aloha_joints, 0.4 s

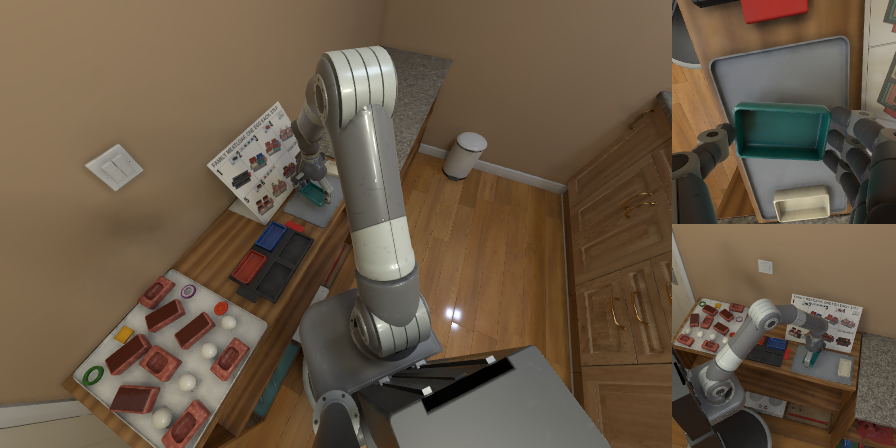R joints 2 35 3 101 -16 51 -43, 619 0 82, 1 0 -100, 85 52 1, 107, tips 0 -69 176, 30 62 178, 0 61 178, -30 61 178. Torso joints 793. Base. Camera 6 132 789, 51 -19 -84, -34 -94 0
[0.040, 0.611, 0.050, 1.761, -0.272, 0.888, -0.754, 0.70, 0.000, -0.069, 0.176, 0.030, 0.062, 0.178, 0.000, 0.061, 0.178, -0.030, 0.061, 0.178, 0.793, 0.000, 0.000, 0.000]

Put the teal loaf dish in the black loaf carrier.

[-0.066, 0.521, -0.015, 1.883, -0.218, 0.856, -0.441, 0.61, 0.000, -0.057, 0.177, 0.030, 0.057, 0.178, 0.000, 0.055, 0.178, -0.030, 0.056, 0.179, 0.793, 0.000, 0.000, 0.000]
